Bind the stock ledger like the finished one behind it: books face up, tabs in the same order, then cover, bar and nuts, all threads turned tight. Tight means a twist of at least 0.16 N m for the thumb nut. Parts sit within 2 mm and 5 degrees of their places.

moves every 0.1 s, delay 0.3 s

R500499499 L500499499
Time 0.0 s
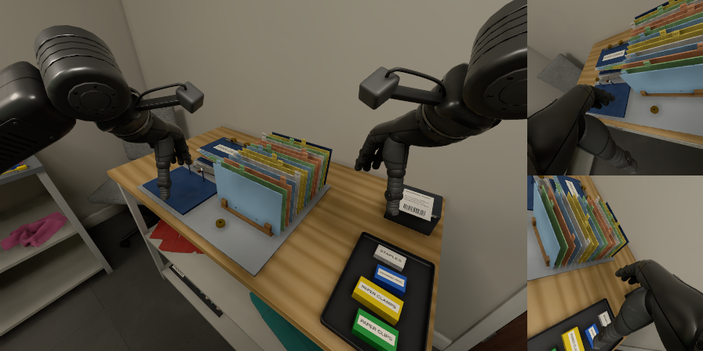C534 R549553326500600500500500600096t515488623i521606624m504606625r487607622l472604602e617534275 L458559341500600500500500400096t515512623i521394624m504394625r487393622l472396602e393543286 E500524

hold
Ri501500500r500489501l500498501
Ri502500500m501500500r500458494l502476507
Rm502500500r502437467l506446496
Rm502500500r503452448l507440467
Ri501500500l505464455
Rl501491466
Rl500501485
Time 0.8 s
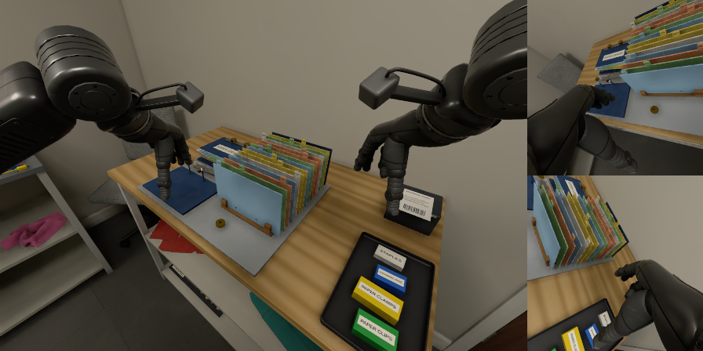C534 R549553326500600500500500600096t515488623i523605624m505606625r488560612l475574609e617534275 L458559341500600500500500400096t515512623i521394624m504394625r487393622l472396602e393543286 E500524

Ri500498501r500500495
R500498499t500506501i500491501m500494500l500501498
R500497499t500511501i500486501m500488500
Rt500511501i500488500m500488500
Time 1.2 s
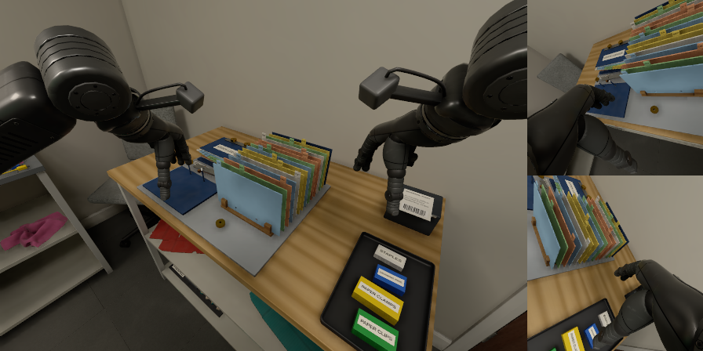C534 R549553326500600500500500600096t515488623i524605624m506606625r490540570l479538562e617534275 L458559341500600500500500400096t515512623i521394624m504394625r487393622l472396602e393543286 E500524

Rt500512500i500490500m500488500
Rt500512500i500489500m500488500
Rt500512500i500489500m500488500
Rt500512500i500489500m500488500
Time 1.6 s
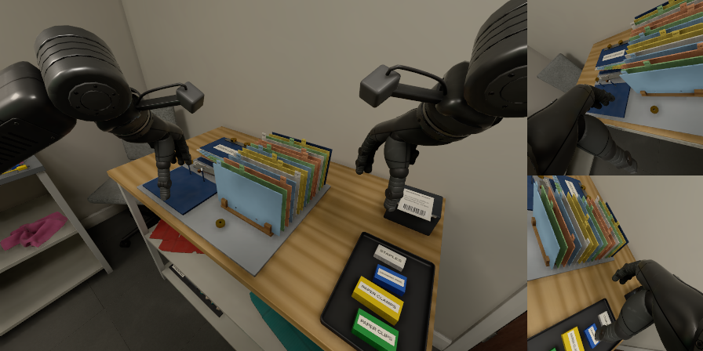C534 R549553326500600500500500600080t515498624i524591626m506595625r490540566l478539560e617534275 L458559341500600500500500400096t515512623i521394624m504394625r487393622l472396602e393543286 E500524

Rt500511500i500488500m500488500
Rt500510500i500487500m500488500
R499498498t500509500i500487500m500488500
Rt500510500i500491500m500488500
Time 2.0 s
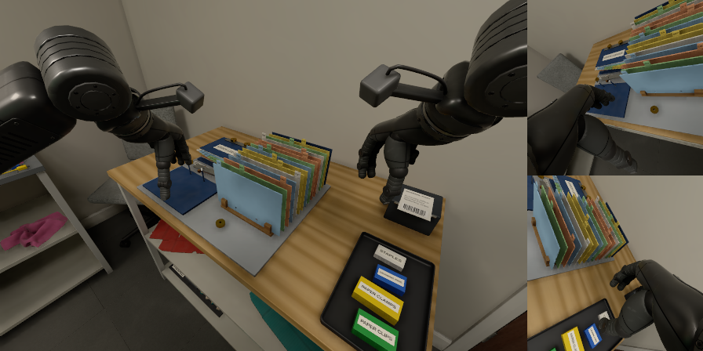C534 R549553326500600500500500600047t515515624i524576626m506578625r490540566l478539560e617534275 L458559341500600500500500400096t515512623i521394624m504394625r487393622l472396602e393543286 E500524

Rt500510500i500493500m500492500
R500499498t500511500m500494500
Rt500504499i500495499m500497499
Rt501515495i498491497m500490496r500501498l501500498
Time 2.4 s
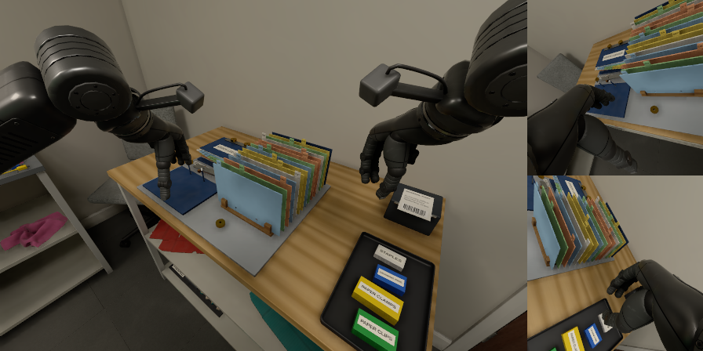C534 R549552326500600500500500600023t515525625i524562626m506564626r490540566l478539560e617533275 L458559341500600500500500400096t515512623i521394624m504394625r487393622l472396602e393543286 E500524

R500498499t500501499i500499499m500499499r500501500l501500500 L500498499
R500494499t501508498i500498499m500497499r500500499l500500499e499499501 L500494498e502500501
R500488498501500500500t499495502i501505501m500504502r500500501l500500501e498496501 L500488497501500500500e503499501
R500482497t500499501i500501501m500500501e497491500 L500482497e505494500
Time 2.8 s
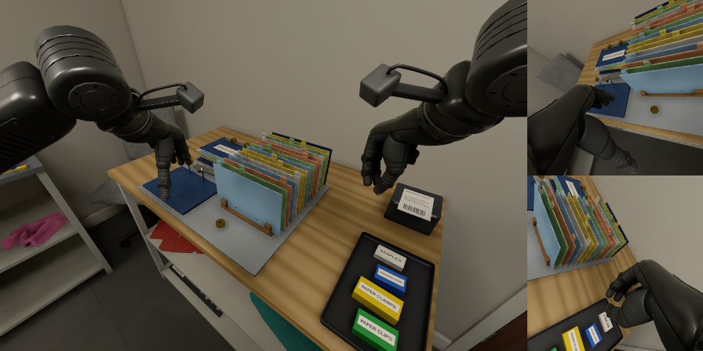C534 R549553326500600500500500600004t515537623i523555625m506556624r490540566l479539559e617534275 L458559341500600500500500400096t515512623i521394624m504394625r487393622l472396602e393543286 E500524

R500478497t501505498i499497499m500497499r500500498l500500498e497485499 L500477498e506488499
R500472498t500498501i500502500m500502500r500500501l500499500e496480498 L500472498e507483498
R500469498i501503501m500503501r500500501l500500501e495477498 L500469499e508481498
R500470499e496477497 L500471499e507480498
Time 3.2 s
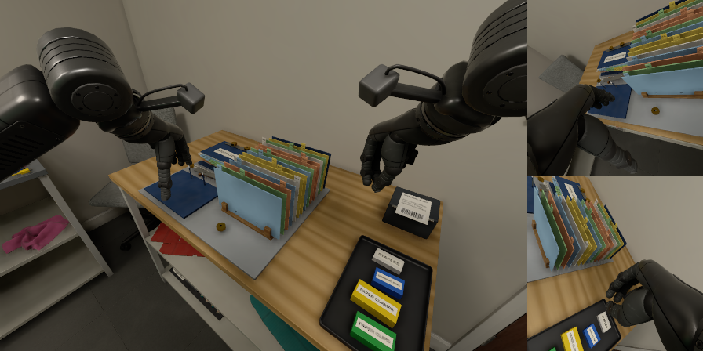C533 R549552327500600500500500600003t515538623i523556625m506556625r490540566l479539560e617535277 L458558342500600501500501400096t515512623i521394624m504394625r487393622l472396602e394546288 E500524

R500476500e497479497 L499475500e505482497
R499477500e497479497 L500477499e504482497
R499479499e498481497 L500479499e504483497
R500478499e498480497 L500478499e504482497
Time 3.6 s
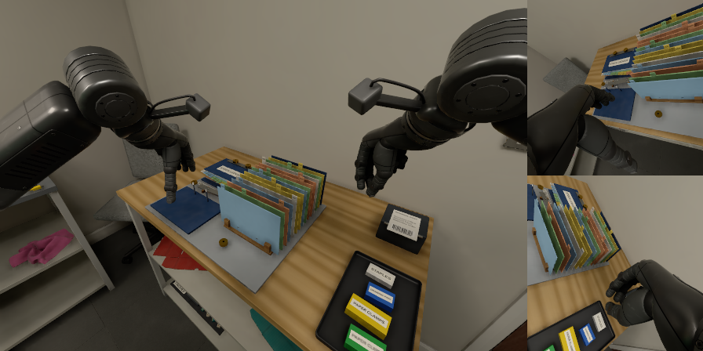C530 R549552334500600501500499600006t515537624i524558626m506558625r490540566l479539560e615538283 L458558349500600501500501400096t515512623i521394624m504394625r487393622l472396602e397550294 E500524

R500477499e498479497 L500477499e504481497
R500476499e498478497 L500476500e504480497
R500476499e498478497 L500477500e504481498
R500478500e498480498 L500478500e504482498
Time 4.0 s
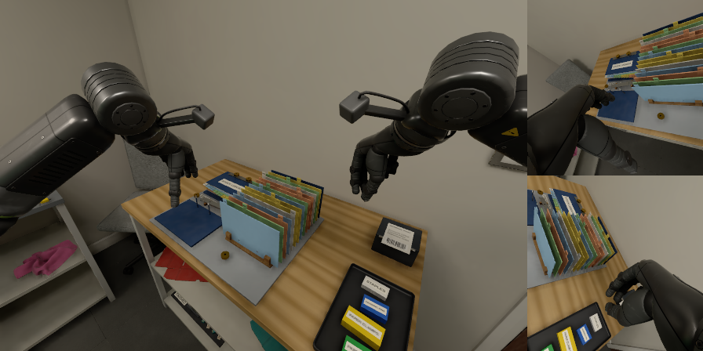C528 R549554339500600500500500600006t515536624i524558626m506558625r490540566l479539560e614540286 L458560354500600500500500400096t515512623i521394624m504394625r487393622l472396602e398552298 E500524

R500479500e498480498 L499479499e503483498
R499480500e498481499 L499479499e503483498
R499477499e498479499 L500478499e504482499
R499476499e498478499 L500476499e505481500
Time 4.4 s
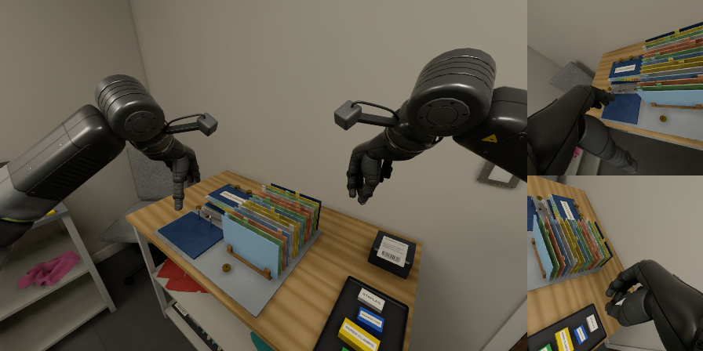C527 R549555343500600500500500600006t515536624i524558626m506558625r490540566l479539560e614541289 L458561358500600501500501400096t515512623i521394624m504394625r487393622l472396602e400555301 E500524

R500476499500500500500e499479499 L500477500e505482500
R500479500e499480500 L500478499e505484501
R500480500e499480500 L500480499e504485500
R500483500500500500500e500483499 L500484499e504488500
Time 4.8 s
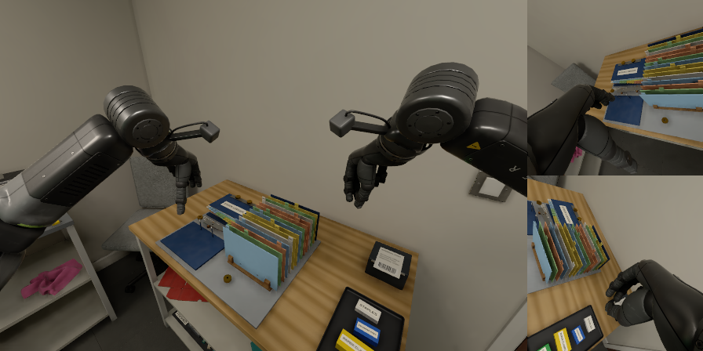C525 R549556346500600501500499600006t515536624i524558626m506558625r490540566l479539560e613543291 L458562361500600501500501400096t515512623i521394624m504394625r487393622l472396602e401557303 E500524

R500488499e500490500 L500489499499500500500e504494502
Le504500502
L499497499500500500500
hold
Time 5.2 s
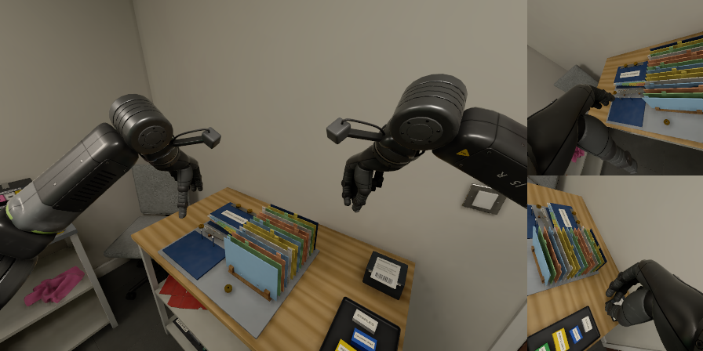C525 R549558348500600500500500600006t515536624i524558626m506558625r490540566l479539560e613545293 L458564363500600501500501400096t515512623i521394624m504394625r487393622l472396602e403561305 E500524

R500499498
hold
hold
B501501500
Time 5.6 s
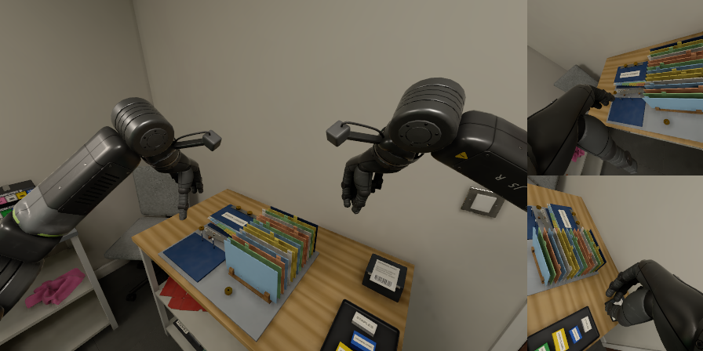C524 R549559348500600500500500600006t515536624i524558626m506558625r490540566l479539560e613545293 L458565363500600500500500400096t515512623i521394624m504394625r487393622l472396602e403563305 E500524

B502505499
B505510497
B508515495
B511520493
B513525492
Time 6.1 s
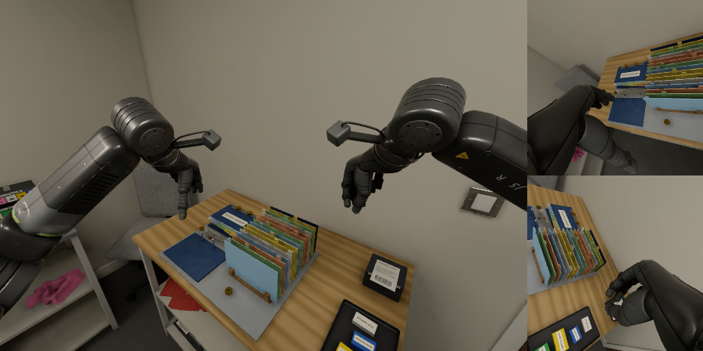C524 R549559348500600500500500600006t515536624i524558626m506558625r490540566l479539560e612545293 L458565364500600500500500400096t515512623i521394624m504394625r487393622l472396602e403563306 E500524

B516529491
B518533490
B520537489
B522542487
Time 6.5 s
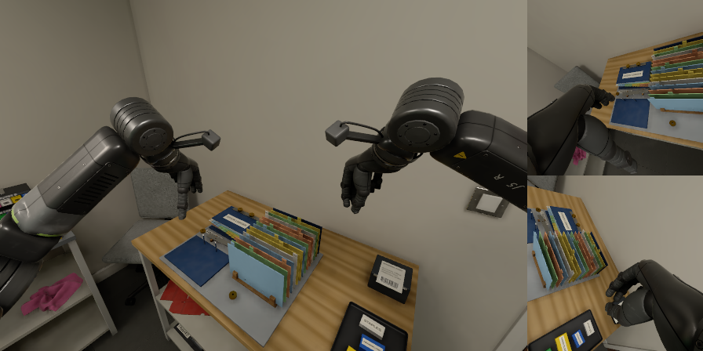C524 R548559349500600500500500600006t515536624i524558626m506558625r490540566l479539560e612545293 L458565364500600500500500400096t515512623i521394624m504394625r487393622l472396602e403563306 E500524

B525545486
B527550485
B529553484
B530555483
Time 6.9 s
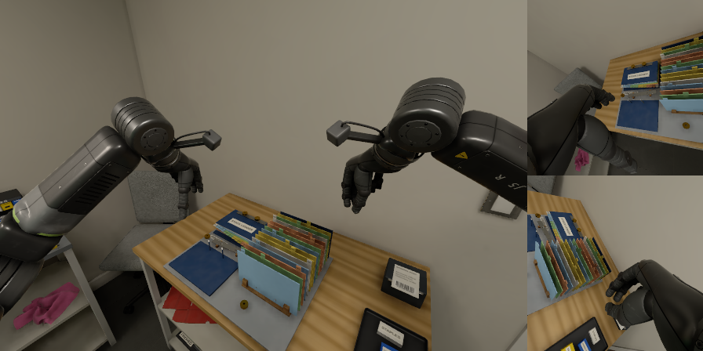C524 R549559348500600500500500600006t515536624i524558626m506558625r490540566l479539560e610545294 L458565364500600500500500400096t515512623i521394624m504394625r487393622l472396602e401563308 E500524

B532558482
B532560481
B533561481
B535563480
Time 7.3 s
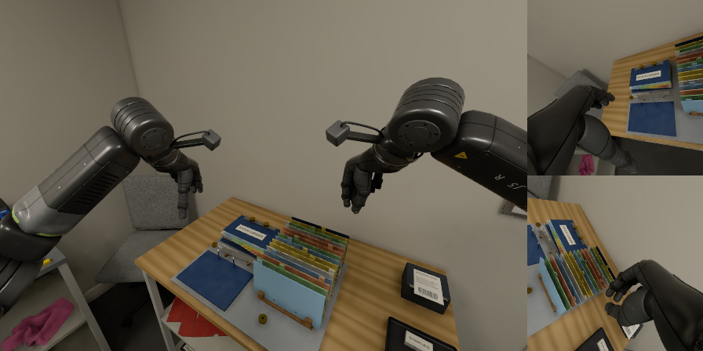C524 R549559348500600500500500600006t515536624i524558626m506558625r490540566l479539560e610545294 L458565364500600500500500400096t515512623i521394624m504394625r487393622l472396602e401563308 E500524

B536564480
B536566479
B536567479
B536566480
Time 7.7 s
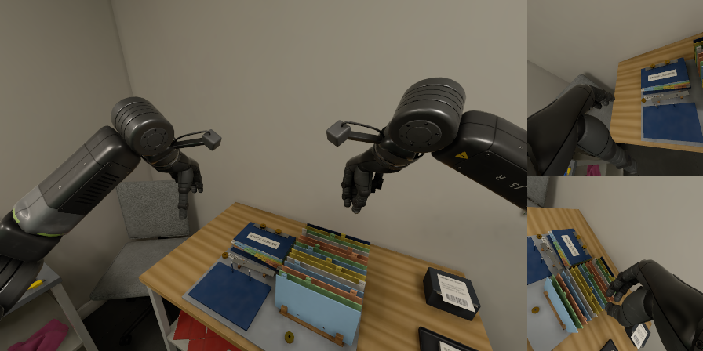C524 R549559348500600500500500600006t515536624i524558626m506558625r490540566l479539560e613545293 L458565364500600500500500400096t515512623i521394624m504394625r487393622l472396602e404563306 E500524

B536566480
B536566480
L501499499 B536565479
B535562480
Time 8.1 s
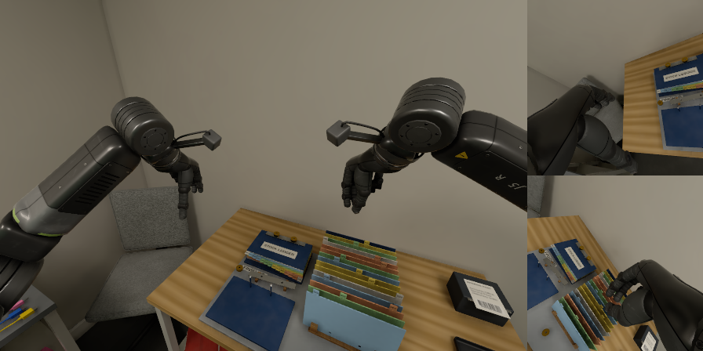C524 R549559348500600500500500600006t515536624i524558626m506558625r490540566l479539560e613545293 L458565364500600500500500400096t515512623i521394624m504394625r487393622l472396602e404562305 E500524

B534562481
B532559482
B531557483
B530555483
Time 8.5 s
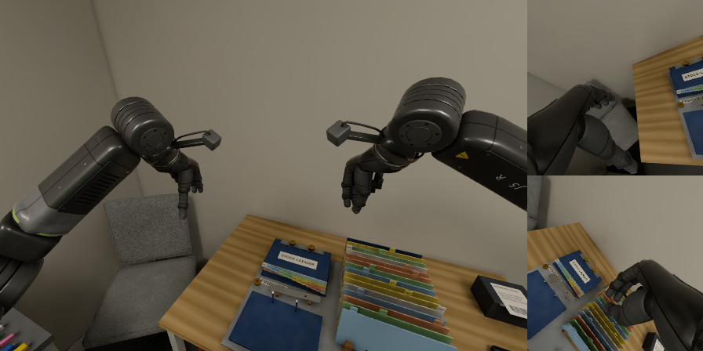C524 R549559348500600500500500600006t515536624i524558626m506558625r490540566l479539560e613545293 L458565364500600500500500400096t515512623i521394624m504394625r487393622l472396602e404563306 E500524

B528552484
B526548485
B524544486
B522540487
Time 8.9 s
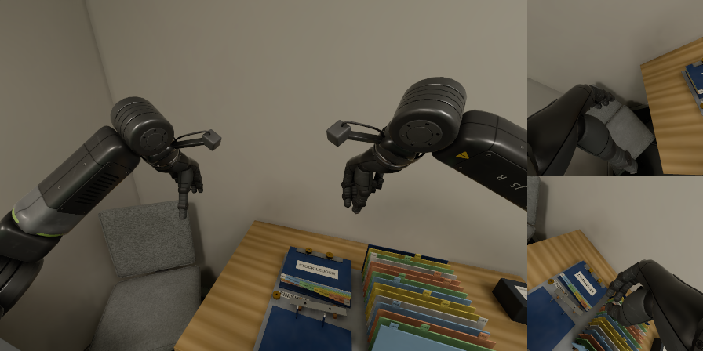C524 R549559348500600500500500600006t515536624i524558626m506558625r490540566l479539560e613545293 L458565363500600500500500400096t515512623i521394624m504394625r487393622l472396602e404563305 E500524

B520537489
B517532490
B515528491
B512523493
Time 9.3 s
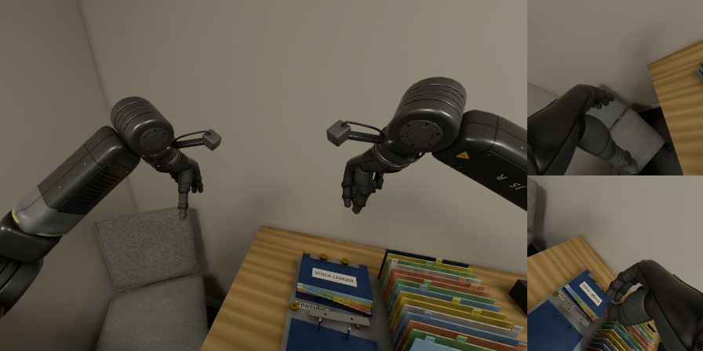C525 R549559348500600500500500600006t515536624i524558626m506558625r490540566l479539560e613545293 L458565363500600500500500400096t515512623i521394624m504394625r487393622l472396602e404562305 E500524

B509518495
B507513496
B505508497
hold
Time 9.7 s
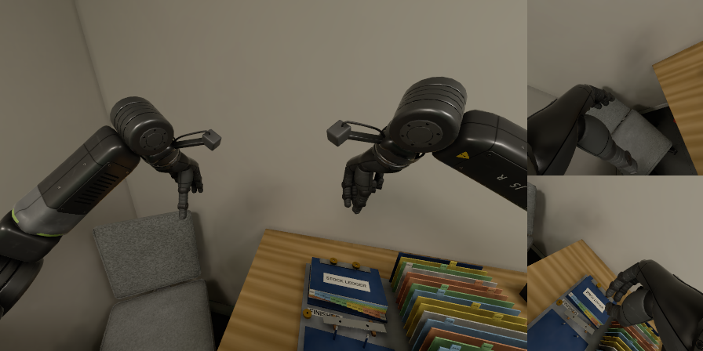C525 R549559348500600500500500600006t515536624i524558626m506558625r490540566l479539560e614545292 L458565363500600500500500400096t515512623i521394624m504394625r487393622l472396602e404562305 E500524

hold
hold
hold
hold
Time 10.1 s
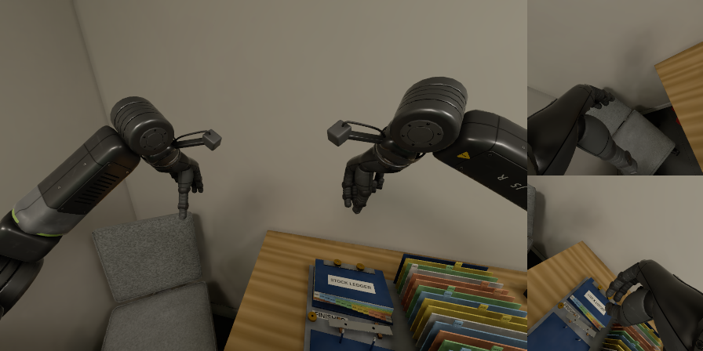C525 R549559348500600500500500600006t515536624i524558626m506558625r490540566l479539560e614545292 L458565363500600500500500400096t515512623i521394624m504394625r487393622l472396602e404562305 E500524

hold
hold
hold
hold
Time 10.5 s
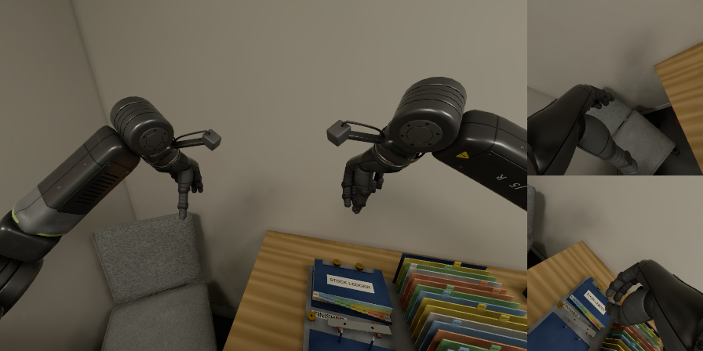C524 R549559348500600500500500600006t515536624i524558626m506558625r490540566l479539560e613545293 L458565363500600500500500400096t515512623i521394624m504394625r487393622l472396602e403563305 E500524

E499501
E484511
E455531
E420554
E394572
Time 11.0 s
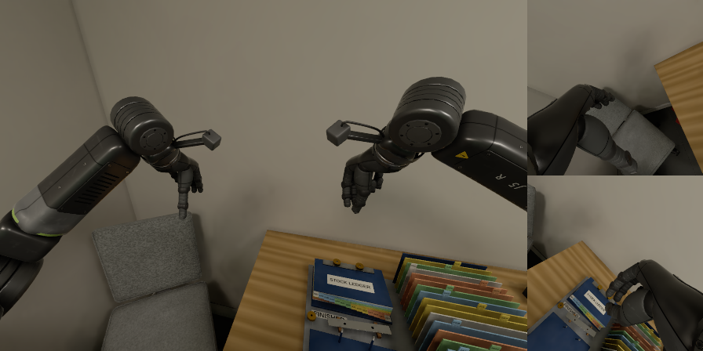C525 R548559348500600500500500600006t515536624i524558626m506558625r490540566l479539560e612545293 L458565363500600500500500400096t515512623i521394624m504394625r487393622l472396602e403562305 E500524

E385579
E394573
E423553
hold
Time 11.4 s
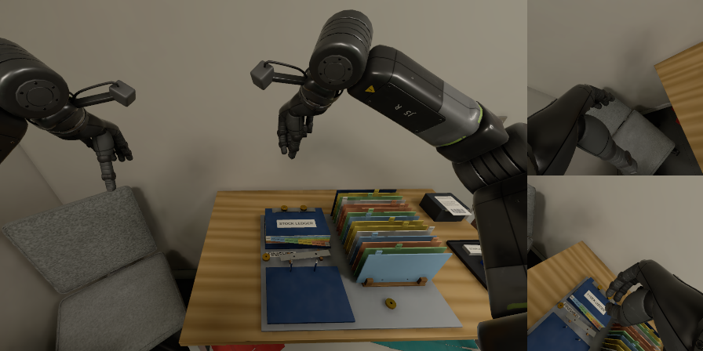C540 R500554359500600500462500592006t515536624i524558626m506558625r490540566l479539560e580540333 L410560338500600500539500408096t515512623i521394624m504394625r487393622l472396602e382557264 E477539

hold
hold
hold
hold
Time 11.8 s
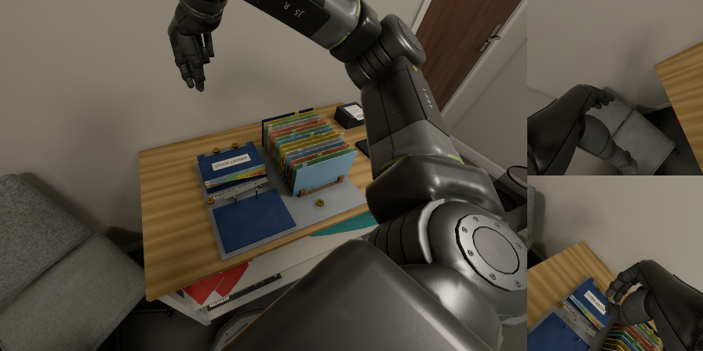C550 R468551356500600500439500580006t515536624i524558626m506558625r490540566l479539560e552537351 L386557313500600500561500421096t515512623i521394624m504394625r487393622l472396602e378555234 E463550

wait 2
R500499498
R498500496498499501500
R495502492495499503500
R491505488492498506500
R487507482488497508500
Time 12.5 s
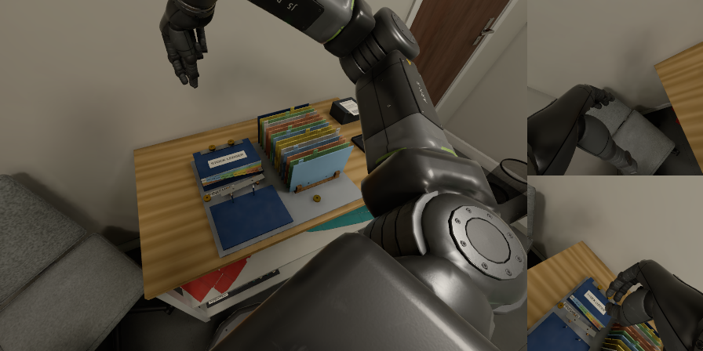C551 R466551356500600499438500579006t515536624i524558626m506558625r490540566l479539560e550537352 L385557312500600500562500421096t515512623i521394624m504394625r487393622l472396602e378554233 E462550

R483507476483496510500
R480505471478496512500
R478503466474497515500
R478499462469497516500
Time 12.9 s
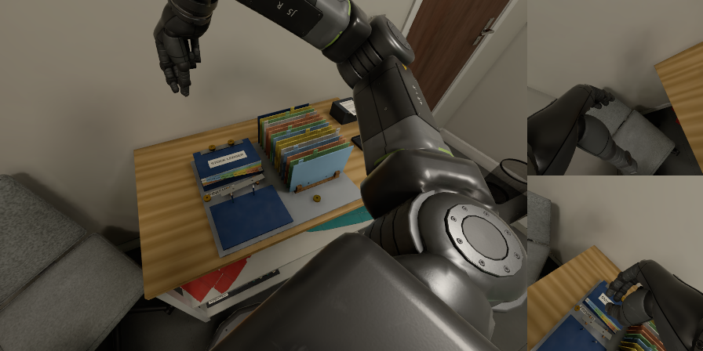C551 R460553349490598483435506576006t515536624i524558626m506558625r490540566l479539560e550541353 L385557312500600500562500421096t515512623i521394624m504394625r487393622l472396602e378554233 E462550

R480493460464498517500
R482484460459499518500
R485475462454500518500
R489466468449501518500
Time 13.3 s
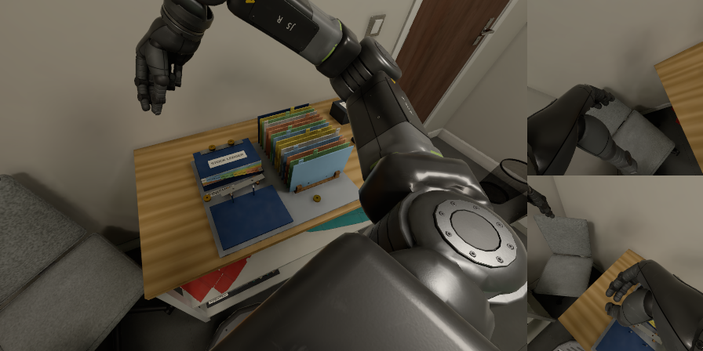C551 R452553335475584451430519569006t515536624i524558626m506558625r490540566l479539560e549548353 L385557312500600500562500421096t515512623i521394624m504394625r487393622l472396602e378554233 E462550

R494457479444502517500e501540496
R500450493439503516500e503544493
R507448511436504514500
R514448531432504513500
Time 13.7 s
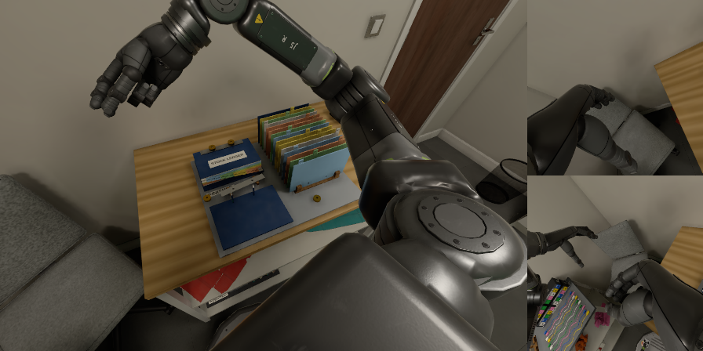C551 R446541320460531414423540550006t515536624i524558626m506558625r490540566l479539560e549560353 L385557312500600500562500421096t515512623i521394624m504394625r487393622l472396602e378554233 E462550

R521454551429503512500
R527465570426502511500
R533482586425501511500
R539502598424501511500
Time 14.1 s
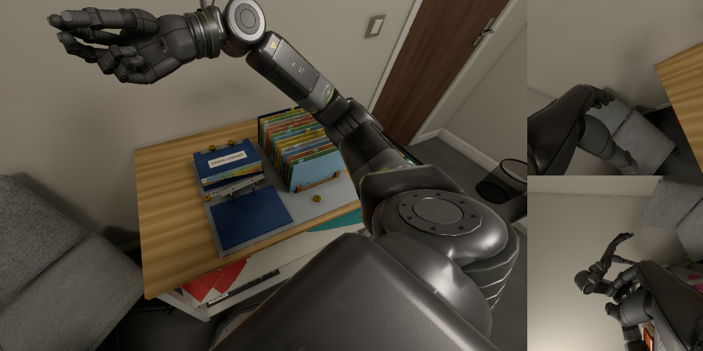C551 R450515331458438434415552505006t515536624i524558626m506558625r490540566l479539560e553580348 L385557312500600500562500421096t515512623i521394624m504394625r487393622l472396602e378554233 E462550

R544523603424501512500
R549545602425501513500
R555565598425501515500
R562581589426503517500
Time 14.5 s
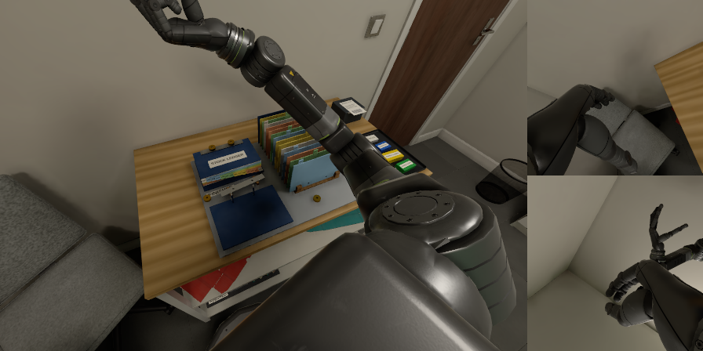C551 R464513371469407521409522466007t515536624i524558626m506558625r490540566l479539560e560596340 L385557312500600500562500421096t515512623i521394624m504394625r487393622l472396602e378554233 E462550

R567589573429504519500
R570594556431506520500e528517469
R571594538435508521500e527513470
R566590520440510521500e526510472
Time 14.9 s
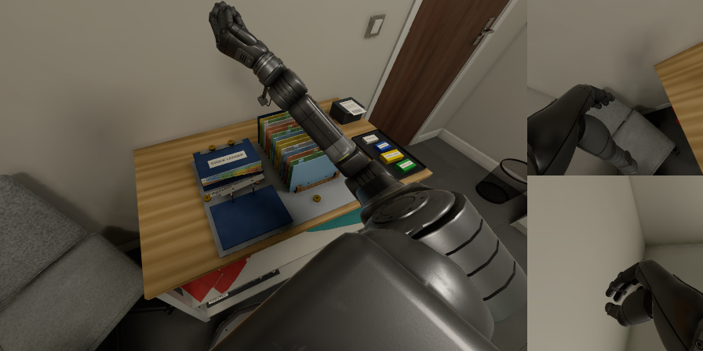C551 R488545409486464592409467473007t515536624i524558626m506558625r490540566l479539560e571605328 L385557312500600500562500421096t515512623i521394624m504394625r487393622l472396602e378554233 E462550

R562583505445511521500
R557574492450512520500
R551564483454513518500e522500477
R545553477459513515500e521497481
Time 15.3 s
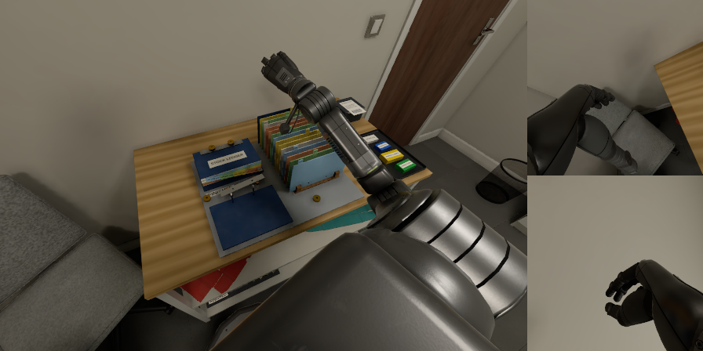C551 R512579420496534594421441518007t515536624i524558626m506558625r490540566l479539560e579608319 L385557312500600500562500421096t515512623i521394624m504394625r487393622l472396602e378554233 E462550

R538541475465512513500e519495484
R532531475471511510500e516495487
R526523476476510507500e513494490
R521516479480508505500
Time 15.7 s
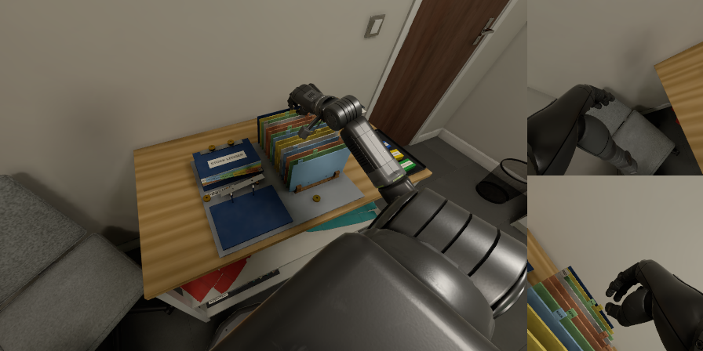C551 R532606412494581559442449564007t515536624i524558626m506558625r490540566l479539560e588609310 L385557312500600500562500421096t515512623i521394624m504394625r487393622l472396602e378554233 E462550

R516510482484507503500
R512506486488506502500
R508504490492504501500
R505502493
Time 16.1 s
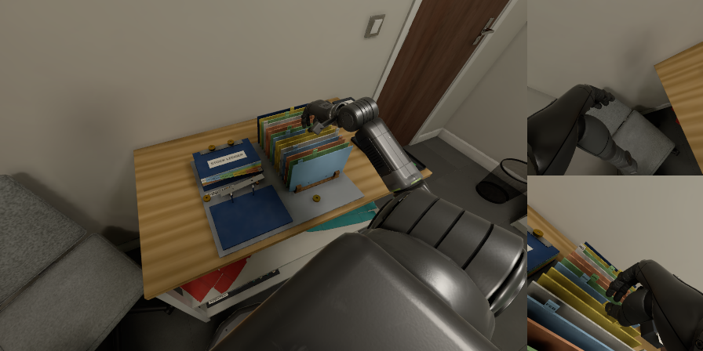C551 R542616403490594531456468584007t515536624i524558626m506558625r490540566l479539560e594607305 L385557312500600500562500421096t515512623i521394624m504394625r487393622l472396602e378554233 E462550

R502500497498501500500
R500499498
hold
hold
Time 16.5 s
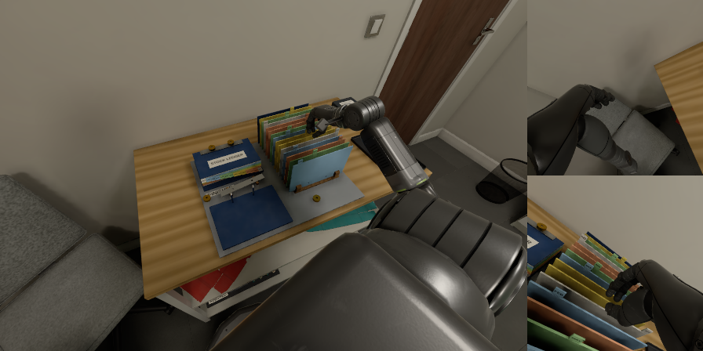C551 R545618399490597523461475589007t515536624i524558626m506558625r490540566l479539560e595607304 L385557312500600500562500421096t515512623i521394624m504394625r487393622l472396602e378554233 E462550

hold
hold
R499498499
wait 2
R498508498
R497517497
R498519496
R499514497
